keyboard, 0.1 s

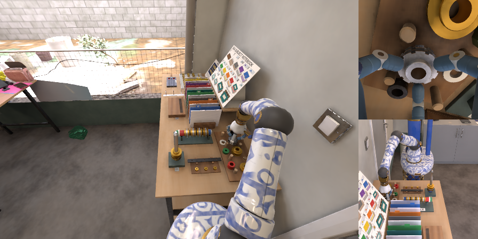R 339 700 579, -1 100 0, -100 -1 4, 43, tips 0 -29 133, 26 15 132, -25 15 133. Base. Camera 735, 0 68 74, 100 0 0

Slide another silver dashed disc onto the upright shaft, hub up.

> s1 x1
